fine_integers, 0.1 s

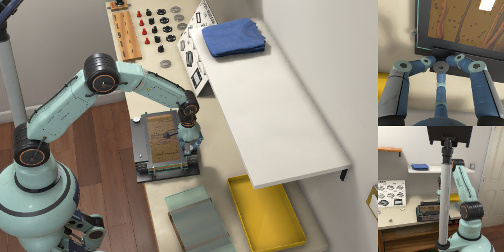R 537 23 92, 0 1 -100, 38 92 1, 22, tips 0 -19 146, 17 9 146, -16 10 146. Base. Camera 297 -1136 1491, 14 67 -73, 97 -24 -3
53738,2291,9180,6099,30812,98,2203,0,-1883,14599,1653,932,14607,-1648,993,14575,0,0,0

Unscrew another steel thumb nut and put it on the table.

53831,2244,9266,-1104,31371,70,724,0,146,13558,-810,-540,12976,714,-459,12988,-4,3,0
